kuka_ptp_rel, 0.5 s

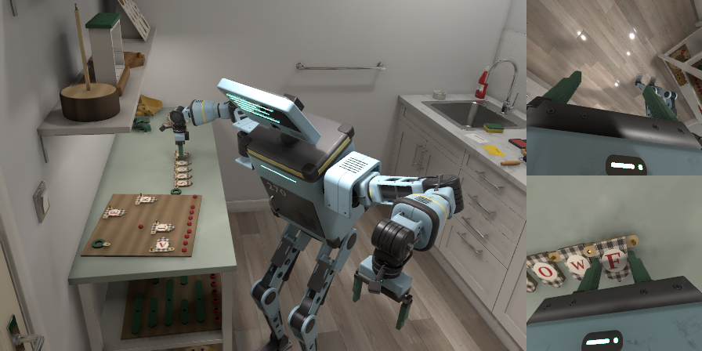R joints 112 130 -96 80 95 -81 -16, 41 -779 27, -1 0 -100, -57 -82 1, 47. L joints 16 114 12 85 113 -92 1, 428 579 214, 0 0 -100, 0 -100 0, 110. Torso joints 398. Base. Camera 1192 918 977, -64 -61 -47, -71 71 4

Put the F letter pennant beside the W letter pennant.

R: PTP_REL {A1 1.67, A2 -0.22, A3 -1.84, A4 -0.29, A5 -0.85, A6 0.78, A7 0.00}
R: GRIP(36.9)
L: PTP_REL {A1 0.16, A2 0.06, A3 0.04, A4 -0.02, A5 0.04, A6 -0.13, A7 0.01}
SET_torso({t1 -1.0})
